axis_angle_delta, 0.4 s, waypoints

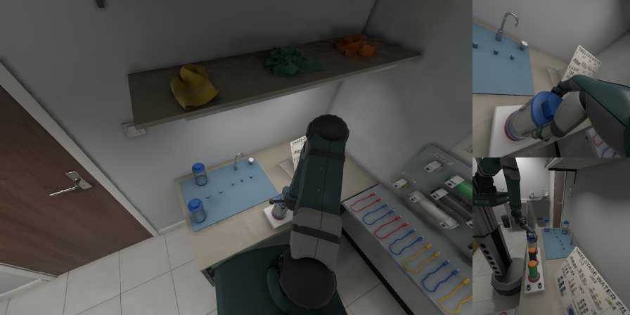R 435 -172 191, 1 0 -100, 89 -45 1, 72, tips 16 2 124, 23 89 126, 6 89 125. Base. Head -10 49. Camera 16 160 1078, 65 -11 -75, -17 -98 0

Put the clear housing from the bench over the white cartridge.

position: 0.2 -0.1 -0.1; rotation: 0.66 0.68 0.32 0.2; gripper: 7.4; thumb: 0.1 -0.2 0.0; index: 0.0 0.2 0.0; middle: 0.0 0.2 0.0
base: 0.0 0.0 0.0
